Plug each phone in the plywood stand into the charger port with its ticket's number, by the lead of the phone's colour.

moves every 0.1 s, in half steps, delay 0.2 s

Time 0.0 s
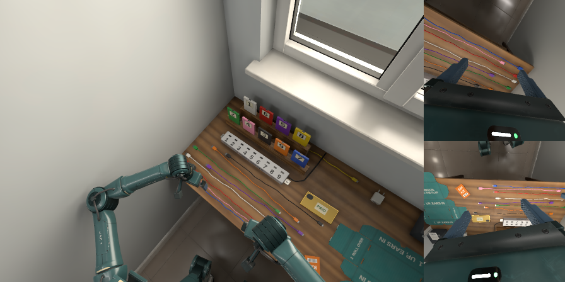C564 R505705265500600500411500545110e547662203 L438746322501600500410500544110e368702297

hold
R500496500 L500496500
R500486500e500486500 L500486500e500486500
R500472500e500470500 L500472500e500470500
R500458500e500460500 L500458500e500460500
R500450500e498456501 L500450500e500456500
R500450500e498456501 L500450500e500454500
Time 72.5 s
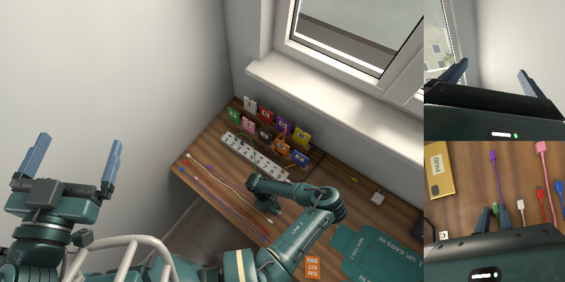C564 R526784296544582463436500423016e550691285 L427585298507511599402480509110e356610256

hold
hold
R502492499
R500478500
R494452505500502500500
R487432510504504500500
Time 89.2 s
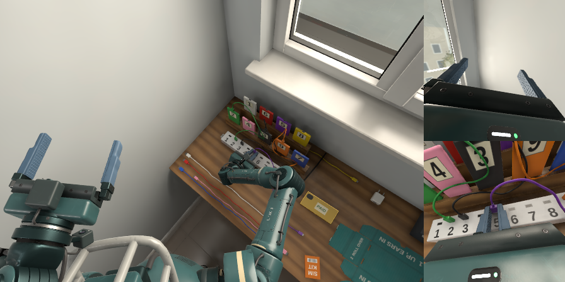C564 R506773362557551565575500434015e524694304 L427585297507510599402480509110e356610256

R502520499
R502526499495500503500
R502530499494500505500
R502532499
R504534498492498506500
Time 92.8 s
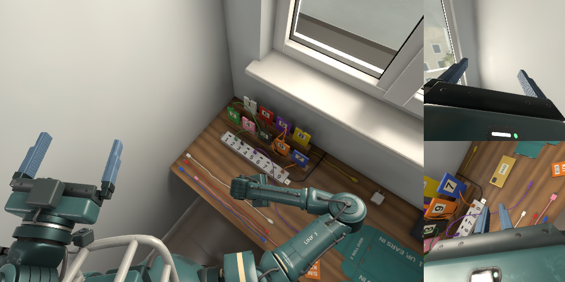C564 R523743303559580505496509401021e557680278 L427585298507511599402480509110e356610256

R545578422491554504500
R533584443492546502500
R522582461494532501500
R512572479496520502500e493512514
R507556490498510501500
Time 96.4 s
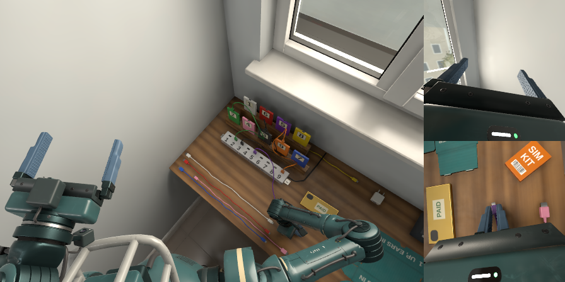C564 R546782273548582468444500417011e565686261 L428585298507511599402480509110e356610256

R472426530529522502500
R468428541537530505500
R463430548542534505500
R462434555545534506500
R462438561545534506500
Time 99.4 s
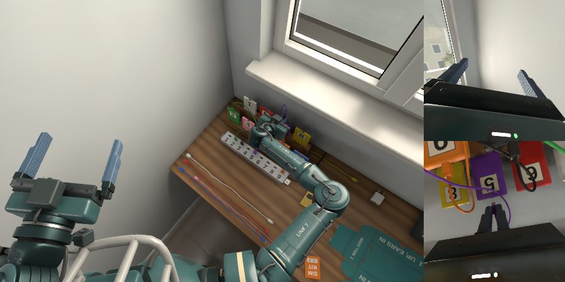C564 R537731381555556561425501566011e549683288 L427585298507511599402480509110e356610256

hold
hold
hold
R500504500501500497500
R500508500504500494500
R498512501
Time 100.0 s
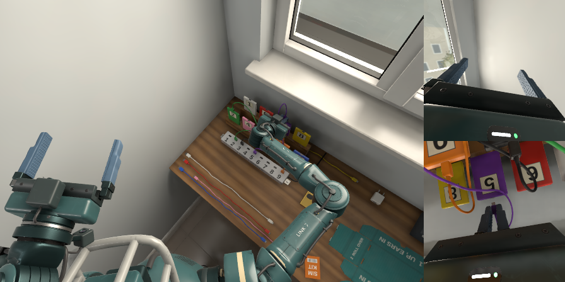C564 R537731381555556561425501566011e549683288 L427585298507511599402480509110e356610256

R498510501
R501508502
R500508500
R500508500
R500508500498500501500
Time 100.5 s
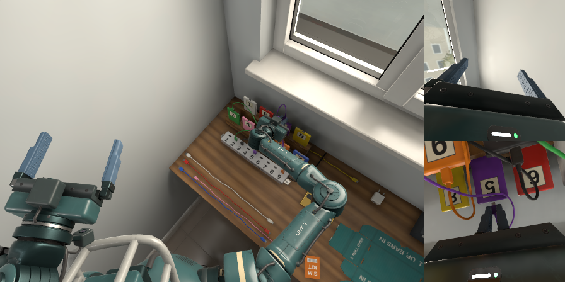C564 R537733381557554562425502566011e549684288 L427585298507511599402480509110e356610256

R502512499
R502518499497500503500
R502518499
hold
hold
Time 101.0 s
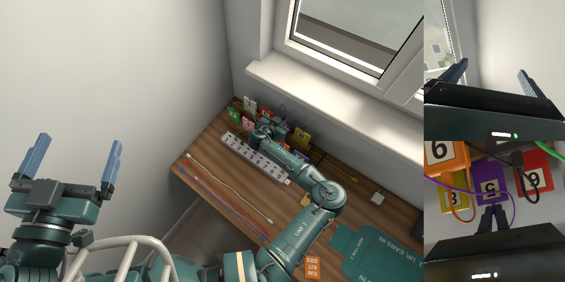C564 R537735381557554563425501566011e549684288 L427585297507510599402480509110e356610256

hold
R500518500495500503500
R500524500
R500528500495500503500
R500532500494500505500
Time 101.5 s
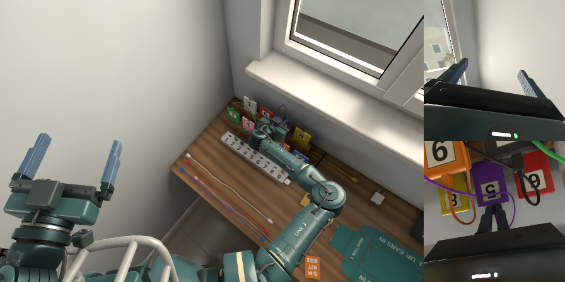C564 R537735381556554562425501567011e548685288 L427585297507510599402480509110e356610256

R502534499492500506500
hold
R502526499493498503500
R500518500496498500500
R500510500497500499500
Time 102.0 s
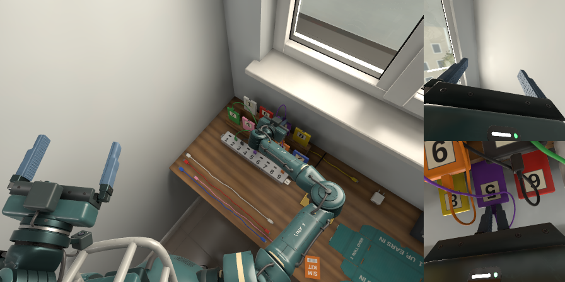C564 R537735381556554562426501567011e548685289 L427585297507510599402480509110e356610256

R500502500500500500500
R500500500
R500498500
R500498500
hold
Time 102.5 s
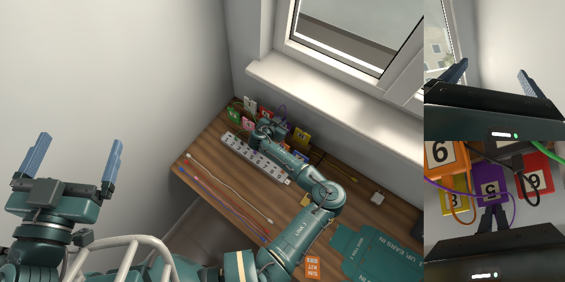C564 R537735381557554562425501567011e549685288 L427585298507511599402480509110e356610256

hold
hold
hold
R502496499
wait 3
R500500500
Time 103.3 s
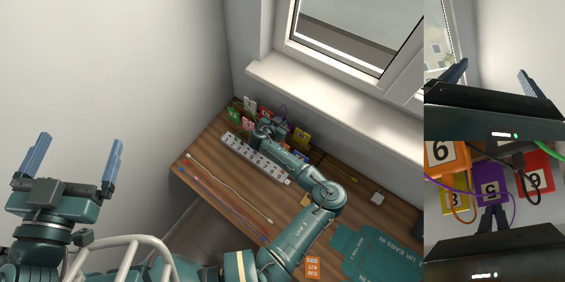C564 R537735381556554562425501567011e549685288 L427585298507511599402480509110e356610256

R500502500499500498510
hold
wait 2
R497500499500500500503
R492496493
R484490483
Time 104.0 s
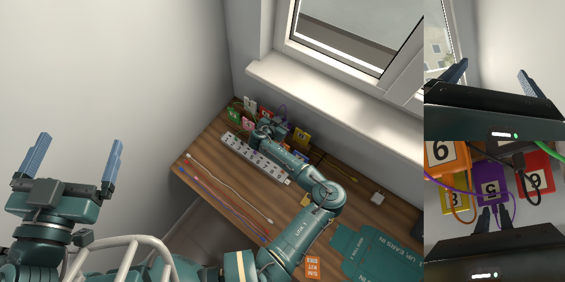C564 R537735381557554562425502567021e549685288 L427585298507511599402480509110e356610256

R467482467
R445476453e502492499
R422476441e496488506
R405482433500498500500
R397490435497494499500
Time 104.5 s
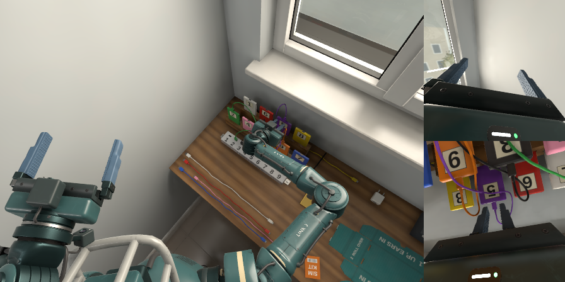C564 R530732374557554562425502566024e549684287 L428585298507511599402480509110e356610256

R397494444495486498500
R395500458488470499500e479502521
R395506467485456500500e482492517
R390512476482450499500
R384516483482446499500
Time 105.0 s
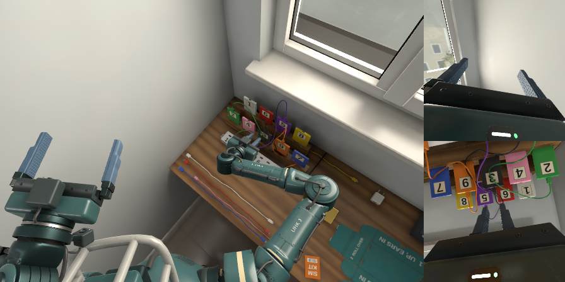C564 R503729359549556567418505556024e544684293 L427585298507511599402480509110e356610256

R381522491482444499500
R383526499482444499500e463500526
R384532507482446499500e458498528
R388536510480446500500e455502527
R392546514480444500500e458508524
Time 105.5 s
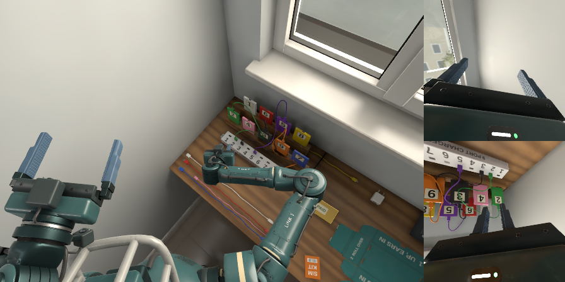C564 R472733355514568572401511509024e537684299 L427585298507511599402480509110e356610256

R396552519482444499500e455510523
R405562519482444499500e453512522
R414572518482446499500
R426580516483448501500
R440584514483450501500
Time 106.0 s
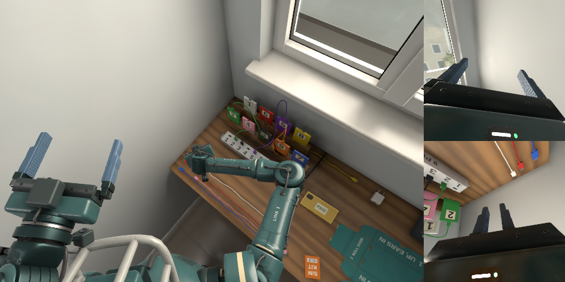C564 R446745358484579559408510462024e524686305 L427585298507511599402480509110e356610256

R459582512487460500500
R474576510491470500500
R485566507496484500500e469528499
R493550503498494501500
R496530502
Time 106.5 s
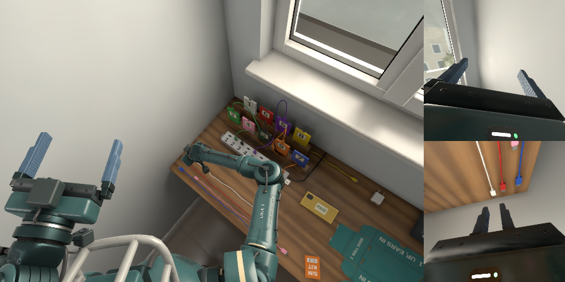C564 R429768362462586533435501424024e510695308 L427585298507511599402480509110e356610256

R501516502
R501506502
hold
R500500500
hold
